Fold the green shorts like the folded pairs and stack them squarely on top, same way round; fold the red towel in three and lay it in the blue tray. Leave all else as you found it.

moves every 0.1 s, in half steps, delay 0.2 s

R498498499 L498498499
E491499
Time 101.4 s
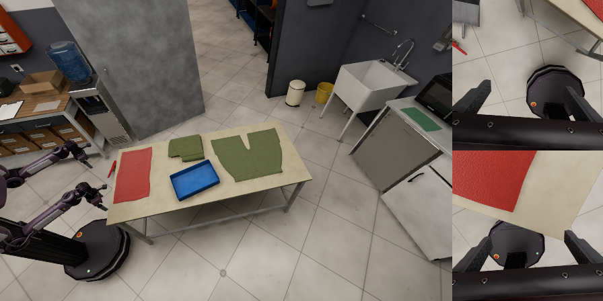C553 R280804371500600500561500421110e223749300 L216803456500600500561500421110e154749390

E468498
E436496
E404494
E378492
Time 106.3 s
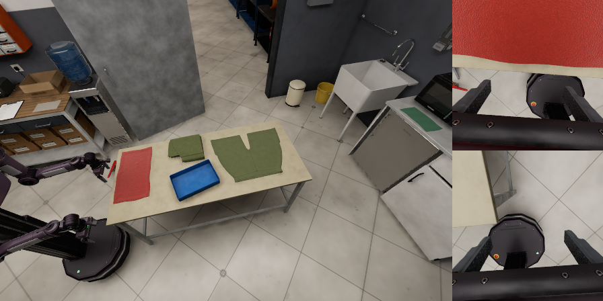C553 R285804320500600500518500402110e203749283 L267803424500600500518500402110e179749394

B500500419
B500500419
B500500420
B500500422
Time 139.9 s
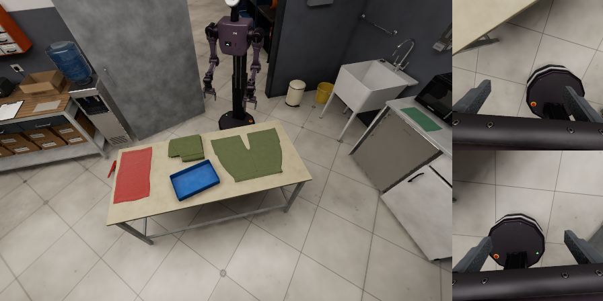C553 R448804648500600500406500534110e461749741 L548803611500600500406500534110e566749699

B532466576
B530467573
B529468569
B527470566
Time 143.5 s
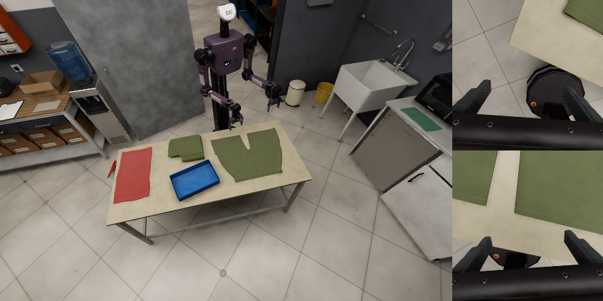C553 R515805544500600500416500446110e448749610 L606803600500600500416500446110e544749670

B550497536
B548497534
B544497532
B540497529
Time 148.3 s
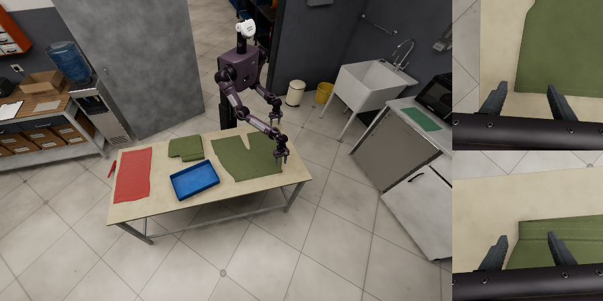C553 R597813449507594467402500478060e524746524 L602813557505598480402500478060e558764649

R499534501e503538497 L499536501e500542494
R499526501e501538499 L499526501e500542494
R499510501 L499512501e502524496
hold
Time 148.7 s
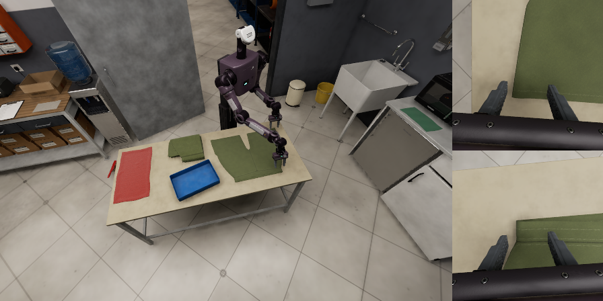C553 R597821449507594467402500478060e523753524 L602821557505598480402500478060e558771649

hold
hold
hold
R500504503 L499504501
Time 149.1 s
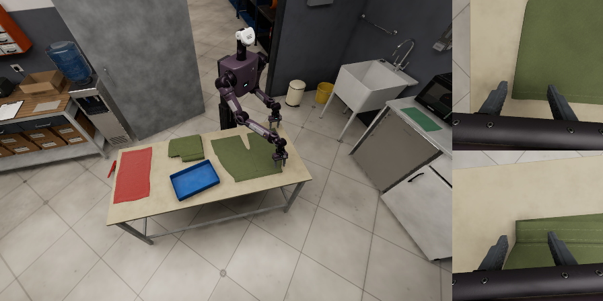C553 R597821449507594467402500478060e523756524 L602821557505598480402500478060e558773649

R500508503 L500510503
R498512504499500499500 L500514503
R498514504 L500514503
R497516503 L498516504
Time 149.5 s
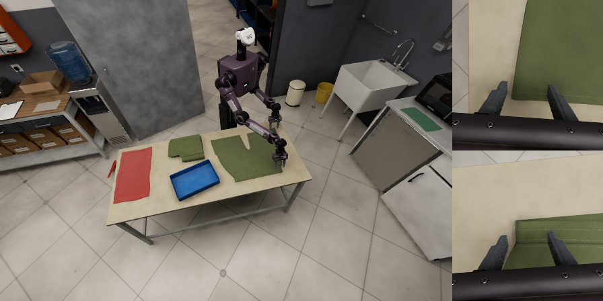C553 R597823449507594467402500478060e524756524 L602823557505598480402500478060e558773649

R500516503 L497520503
R498518504 L499520501499498501500
R498518504 L500518503
R497516503 L500518503
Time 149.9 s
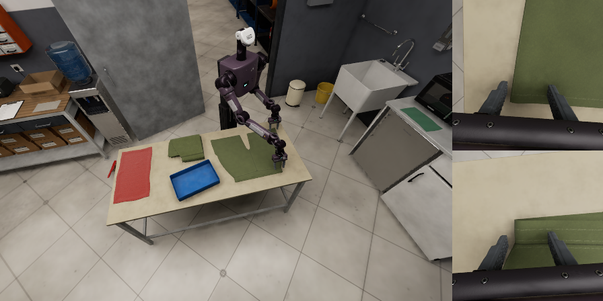C553 R597828450508594467402500478060e525755524 L602828557504598480402500478060e557773649

R497514503 L500516503e508502500
R498510504 L500514503e508502500
R498510504500502500500 L500512503
R497512503
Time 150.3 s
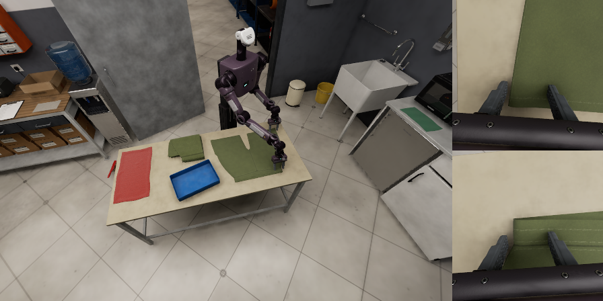C553 R597830450508594466402500478060e526754524 L602831557504598479403499478060e558773649

hold
hold
R497508503501500499494 L500508503501500499494
R497506503501500499488 L500506503501500499488
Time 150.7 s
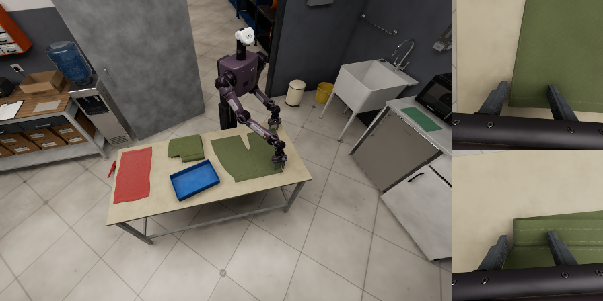C553 R597830450507594466402500479060e527753524 L602831557504598479403499478060e557773648

R494506503 L497504503
R491506503501500499482 L494504503500500497482
R491506503 L493504501
R491506503501498499490 L496506501501500499490
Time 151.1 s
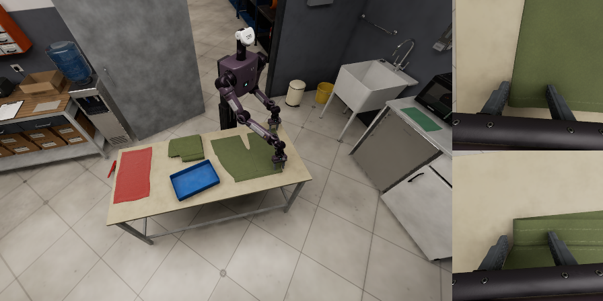C553 R597830450507594466402500479056e526754524 L602831557503598479403498477049e557773648

R491506503501498499490 L496506501501502499500
R490506501500500500490 L494506503501500499496
R492506500 L493506501501500499500
R492506500501500499493 L494506503501500499493
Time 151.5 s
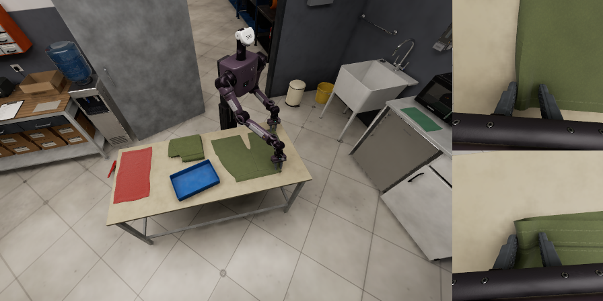C553 R595830449508594466402500478029e524755524 L600831557504598479403499477029e558773649

R490506501 L491506503
R490506501500500500495 L493506501500500500494
R489506500 L491506503
R490506501500500500492 L491506503501502499492
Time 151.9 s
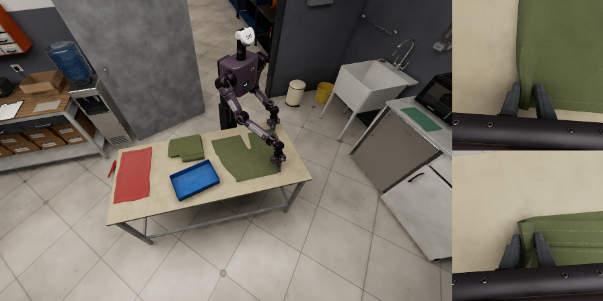C553 R594830449508594466402500478017e523756525 L599831557504598479403499477017e558773650

R487506501500500500492 L490506501501502499492
R489506500501500501495 L493506501503500500495
R484506498 L487506501501500501495
R482506498 L484506501
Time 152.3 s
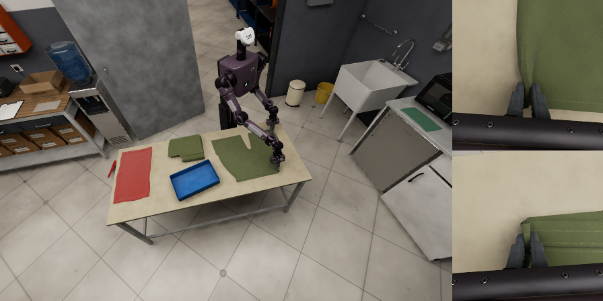C553 R593830449508594466402501478006e522757525 L598831556505598479402500478006e559773651

R483506499500500500500 L486506502
hold
L494506503503500500490
hold
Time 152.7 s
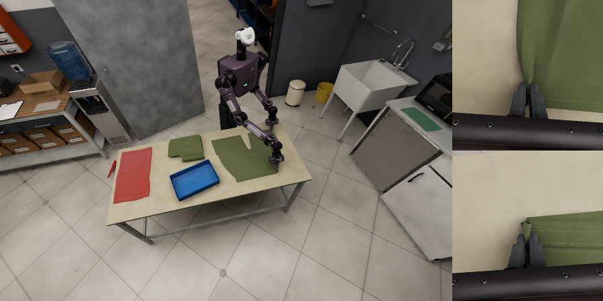C553 R591830449508594466402501478006e520758525 L596831556504598479403500478005e559773651

hold
R493502501 L496498501500502500500
R493498501500502500500 L494490503497502500500
R493492501499504501500 L493480501497502500500
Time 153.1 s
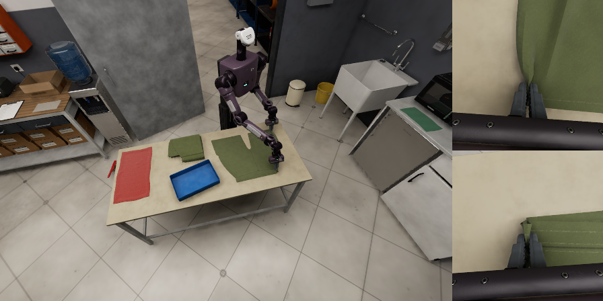C553 R591830449508594466402501478006e520758525 L596831556505598479403500478004e559773651

R493488501 L492474500497502500500
R494484500497502500500 L490472501496504498500
R494482500499504499500 L490470501496504498500
R496482501499504499500 L490468501496502498500
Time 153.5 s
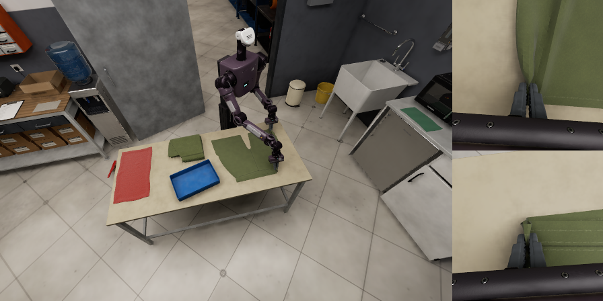C553 R590829448507594466402500480006e519759526 L595826555504597477402499480004e558773652

R494482503497504500500 L489468500496502498500
R493482501497504500500 L487466498494504500500
R494480500497504500500 L484466498493506498500
R493480498497504500500 L483466500493504498500
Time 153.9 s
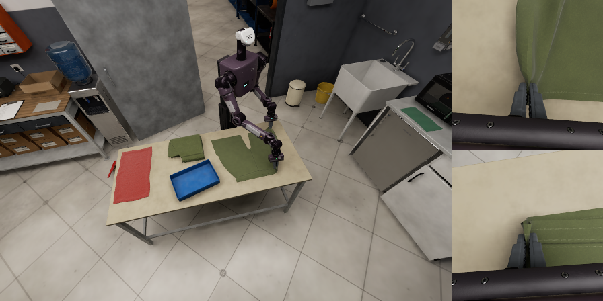C553 R589825448507593464401501483006e517760526 L592818555505596472402500483004e557773655

R492480500497504500500 L484464498493504498500
R490480501497506500500 L483464497492506500500
R492482500497506500500 L480466497492506500500
R490482498497504500500 L479466498493504498500
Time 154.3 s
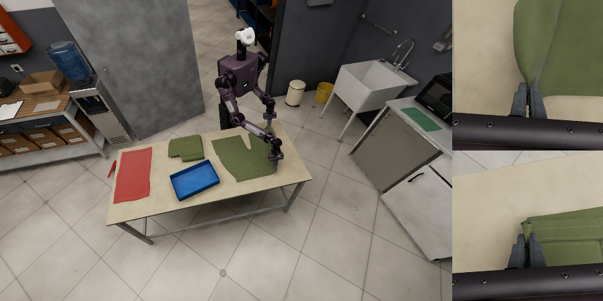C553 R588820448505592462401500487006e515761526 L588811554504594467401500486004e555772657

R489482500497504500500 L479468498493504498500
R489482500497506500500 L479470498492506500500
R487484498497506500500 L479472498492506500500
R487486498497504500500 L477472497492504500500
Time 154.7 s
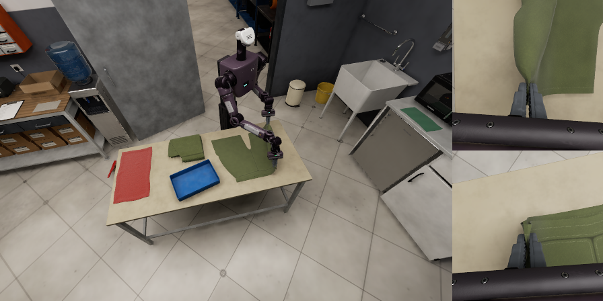C553 R585817447504592460400500491006e513762526 L584804553504592461400500490004e554771659

R489486500497504500500 L480474497494504500500
R492488500497504500500 L482478498494504500500
R492490500499504499500 L482480498493504498500
R490488498500504500500 L483482500494504500500
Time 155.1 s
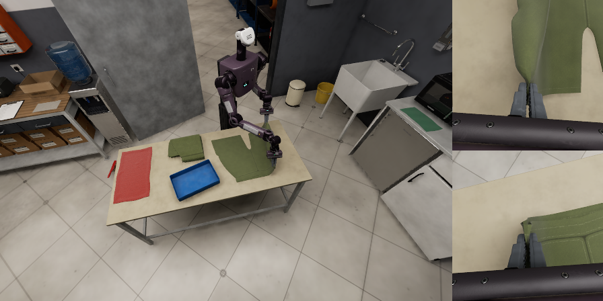C553 R583814447503591458400500493006e511762526 L580799552503590457400500493004e554771661

R492490500499504501500 L486484500494502500500
hold
R499496501
hold
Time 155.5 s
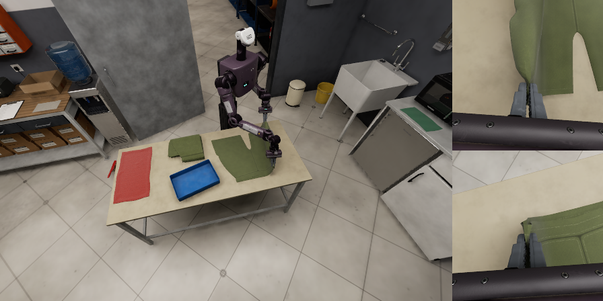C553 R582813447502591458400500496006e510763525 L577795552502588453400500495004e555770663

R499498501
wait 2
L497498503
R498496504 L498498504
L498498504
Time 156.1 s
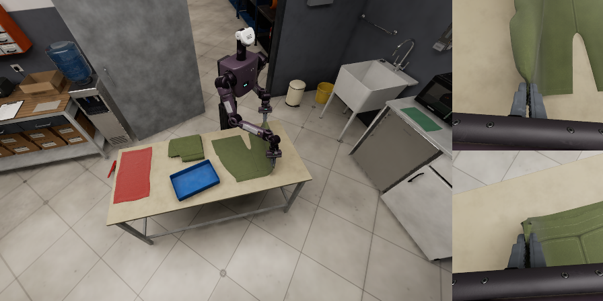C553 R582813446502591458400500496006e510763525 L577795552502588453400500495004e555770663

hold
hold
hold
R499498501
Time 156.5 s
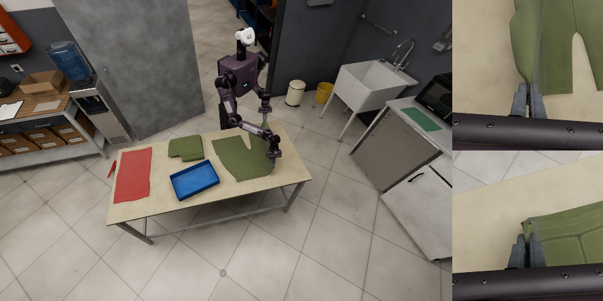C553 R582813447502591458400500496006e510763525 L577795552502588453400500495004e556770663

hold
B499498501
B495493504
B491486507
B486478511
B481471515
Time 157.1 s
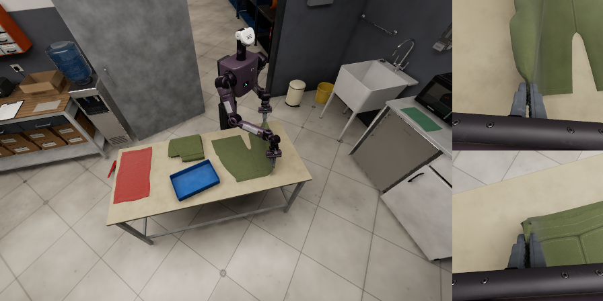C553 R582813447502591458400500495006e509763525 L576795552502588453400499494004e554770663

B477464519
B474458521
B471454524
B469450526
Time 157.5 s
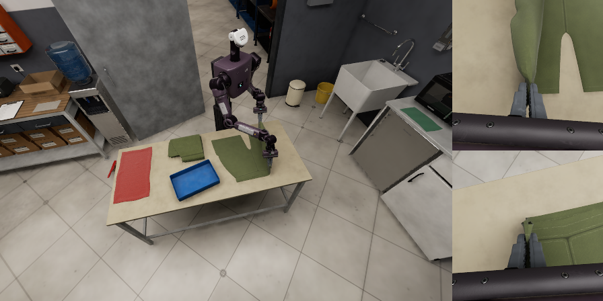C553 R573812446504591458400500490006e494763519 L562795551505588453401500489004e531770660

B467446528
B466444529
B465443530
B465442530
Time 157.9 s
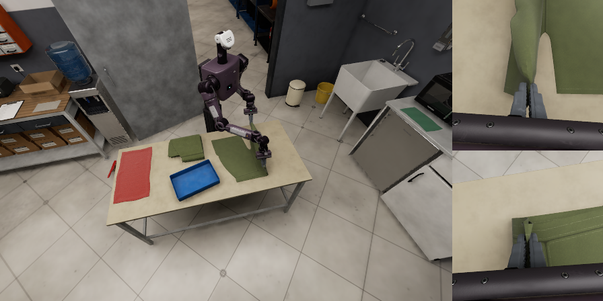C553 R562812445507591458401500483006e480763513 L544795549508588453402500482004e508770656

B465443529
B466445528
B468448527
B470451525
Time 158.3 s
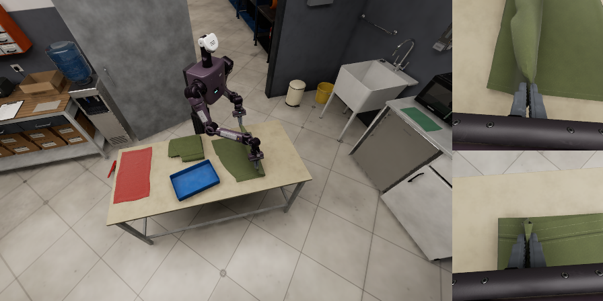C553 R546813441512591459404500473006e456763499 L517795542513588455404500472004e467770644

B473456523
B476462520
B479468517
B483474513
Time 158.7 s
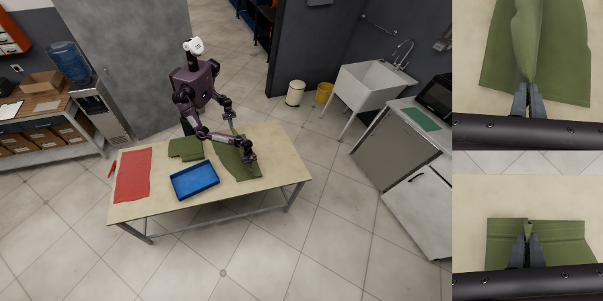C553 R536813437514591460406500467005e445763491 L501795536516588456406500465004e447770636

L500498504 B488482510
B493489506
hold
hold
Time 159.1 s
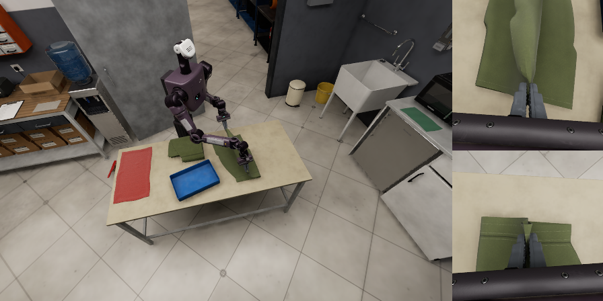C553 R530813435516591461407500462005e436763484 L489795532518588457408500461004e431770629

hold
hold
hold
hold
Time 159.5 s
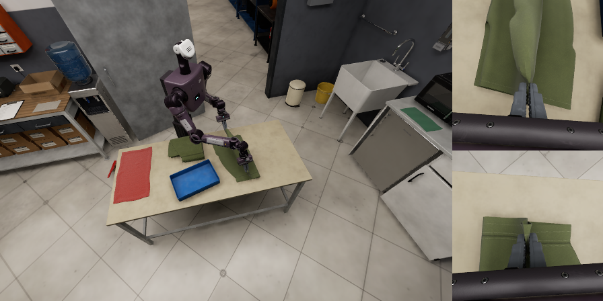C553 R531813435516591461407500462005e436763484 L490795532518588456408499461004e431770629

hold
hold
hold
hold
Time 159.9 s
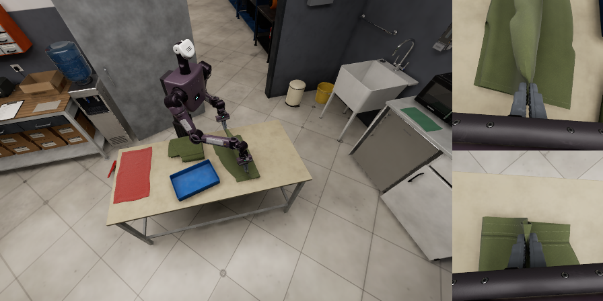C553 R530813435516591461407500462005e436763484 L489795532518588456408500461004e432770629

R494500502 L491504499502500499500
R491502499502502499500 L483510496504502500500
R490504498 L479512496504504500500
R491506499504502498500 L477514497506504499500
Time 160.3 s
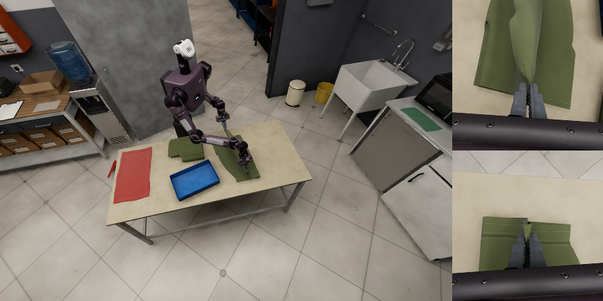C553 R530813435516591461407500462005e436763484 L489796532518588457408500461004e433770630

R488506498503504497500 L477518497508504499500
R487506499503504497500 L476522495508504499500
R487508499503504497500 L472526495508504499500
R488510498505504496500 L472526497508504499500
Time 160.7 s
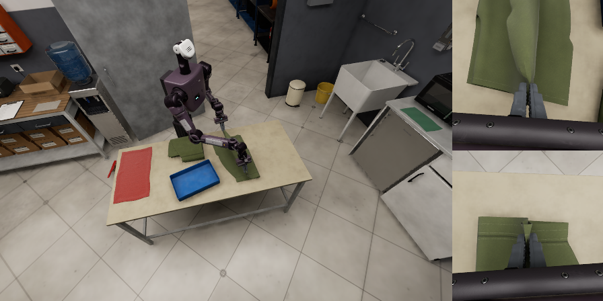C553 R528815434517591463406503465005e434764485 L484800531517591462407503464004e445771635

R488510498505504496500 L474528496508506499500
R488510498505506496500 L474530496509506496500
R488512498504506494500 L474534496509504496500
R488514498504506494500 L479534496509504496500
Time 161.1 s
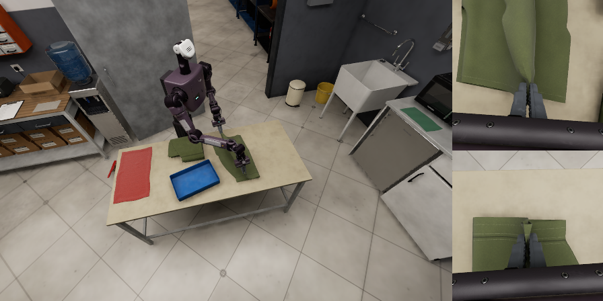C553 R525817434518592466405507468005e432766488 L478806529517593467405507468004e456770635

R488514498504504494500 L479534496509506496500
R490512498504504494500 L481534497509506496500
R491512499503506492500 L484532498508504494500
R493512499503506492500 L484532498508504494500
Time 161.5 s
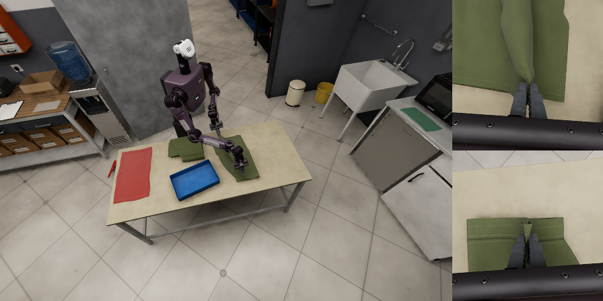C553 R523821433521593468405512472005e431767491 L474815528520594473405512473004e465770632

R493512499503506492500 L487532501507504495500
R494512501504504494500 L489528500507504495500
R496508500502504495500 L492524501507504495500
R496506500500504496500 L491520499505504496500
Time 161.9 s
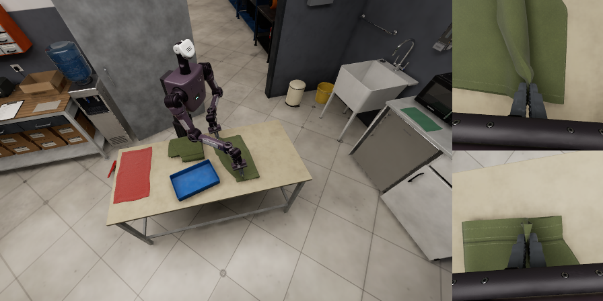C553 R521824433525592470404518477005e430768494 L471822527523595478405518476004e472769628

hold
R498500501
hold
hold
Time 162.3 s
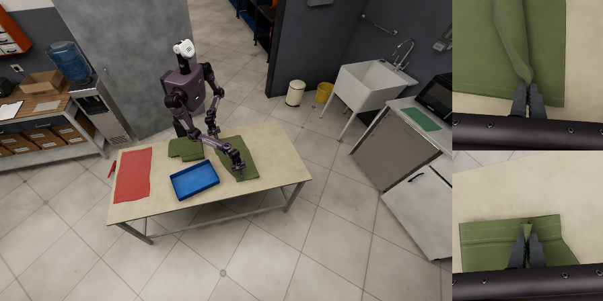C553 R521825433526592470404520479005e429769495 L470825527525595480405521479004e474769626

R500498500502500499510 L499500503502500499511
hold
L497500503500500500500
hold
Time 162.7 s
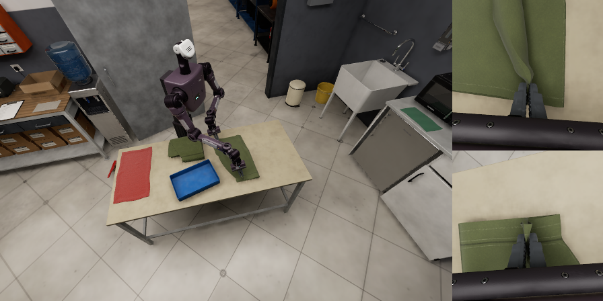C553 R521826432526592471404520479006e430769495 L470825527525595481405521479004e474769626

R497496503499500498515 L498498501500500500515
hold
hold
hold
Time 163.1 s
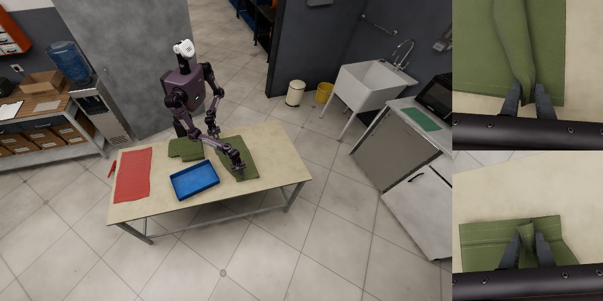C553 R521825432527592471405521479031e429769495 L470826527525595481405521479030e474769626

R498500501500500500514 L498500501500500500515
hold
L496498502
hold
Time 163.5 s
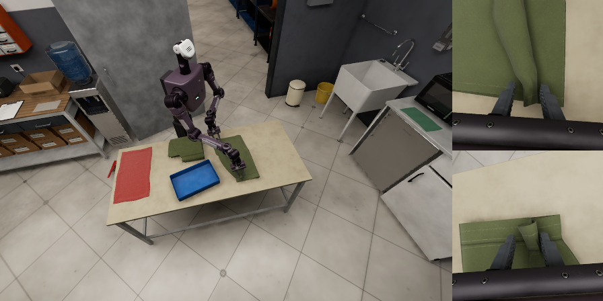C553 R521825432527592471405521479044e429769495 L470826527525595481405521479044e474769626

R497498503498500501515 L498498501500500500515
R496498502
hold
hold
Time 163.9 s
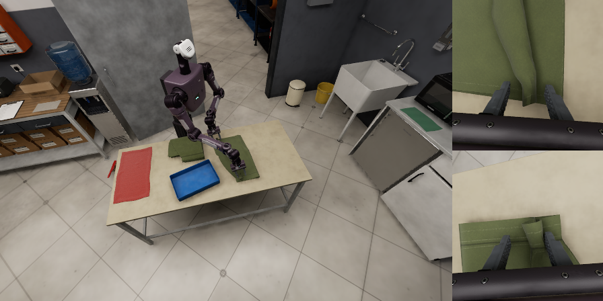C553 R521825432527592471405521478059e429769495 L470825527525595481405521479059e474769626

hold
R494494502501500502500 L496496500498500501500
R492490501 L492492497499500503500
R489486500500500504500 L491486493500500504500
R485480500499500507500 L492482491499500507500
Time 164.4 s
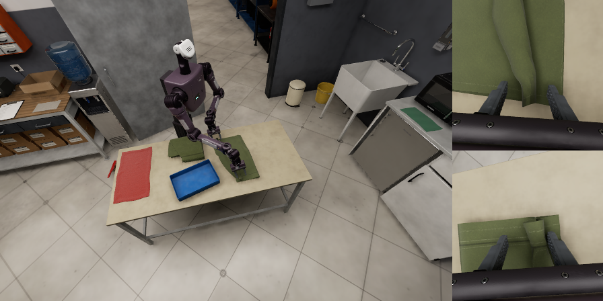C553 R520825432526592471404520478060e429769495 L470825527524595481404520479060e473769626

R485476500497500508500 L492480492499500507500
R484476503497500508500 L495476493496500506500
R485474506499500507500 L499472494494500507500
R484470509499500509500 L504472494495500509500
